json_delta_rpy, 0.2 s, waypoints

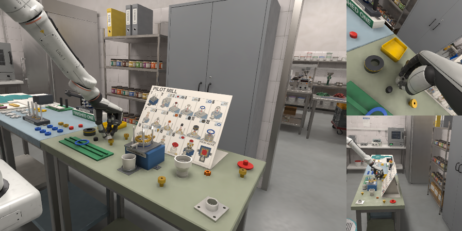R 589 157 32, 3 -2 -100, 99 17 2, 16, tips 21 48 177, 34 83 178, 9 87 178, -14 58 85, -30 57 77. Base. Camera 3 -631 371, 80 55 -25, 57 -82 5

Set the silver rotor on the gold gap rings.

{"arm": {"position": {"x": 0.0, "y": 0.2, "z": 3.1}, "grip": 0.01, "thumb": {"thumb_x": 1.5, "thumb_y": 7.0, "thumb_z": -1.9}, "index": {"index_x": -0.6, "index_y": -3.2, "index_z": -1.5}, "middle": {"middle_x": -0.1, "middle_y": -2.9, "middle_z": -1.0}, "ring": {"ring_x": -1.0, "ring_y": 1.0, "ring_z": -3.0}, "little": {"little_x": 0.4, "little_y": 0.3, "little_z": -1.3}}, "base": {"forward": 0.0, "left": -0.1, "turn_left": 0.0}}
